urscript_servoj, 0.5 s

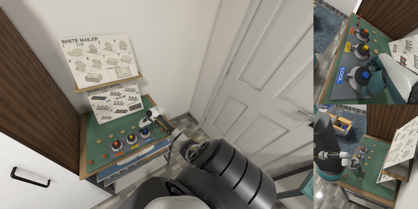R joints 11 27 90 56 -79 -54, 454 -309 56, 1 -1 -100, 59 81 -1, 42, tips 15 7 124, 15 86 125, 6 43 74, -10 40 66, -22 39 59. Torso joints 443. Base. Head -43 42. Camera 52 -62 753, 54 -50 -67, -68 -73 0
servoj([0.1892, 0.4664, 1.5760, 0.9723, -1.3702, -0.9455])
rq_move(142)
set_thumb([0.015, 0.007, 0.124])
set_index([0.015, 0.086, 0.125])
set_middle([0.006, 0.043, 0.074])
set_ring([-0.010, 0.040, 0.066])
set_little([-0.022, 0.039, 0.059])
set_torso([0.443])
set_base([0.000, 0.000, 0.0000])
set_head([-0.7488, 0.7316])

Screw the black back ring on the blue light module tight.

servoj([0.5744, 0.3407, 1.0666, 0.8939, -1.9244, -1.9022])
rq_move(141)
set_middle([0.007, 0.043, 0.074])
set_little([-0.021, 0.039, 0.059])
set_base([0.000, 0.000, -0.0001])
